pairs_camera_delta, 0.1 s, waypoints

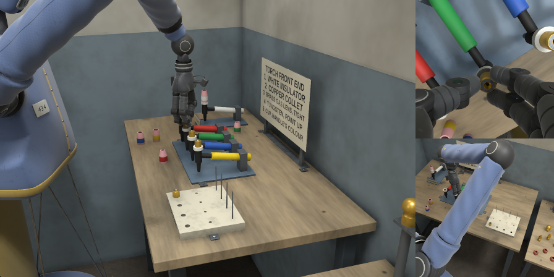R -76 -66 1438, 3 93 37, -41 35 -84, 7, tips 0 -16 176, 15 15 178, -15 13 177. Base. Camera 611, -2 -93 -37

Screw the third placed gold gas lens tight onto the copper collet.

position x=-1 y=+0 z=-1 rotation rx=+0.5 ry=+23.6 rz=+9.6 grip=-7 thumb thumb_x=+0 thumb_y=+14 thumb_z=-6 index index_x=+0 index_y=-9 index_z=-4 middle middle_x=+0 middle_y=-7 middle_z=-3 | base forward=+0 left=+0 turn_left=+0.0
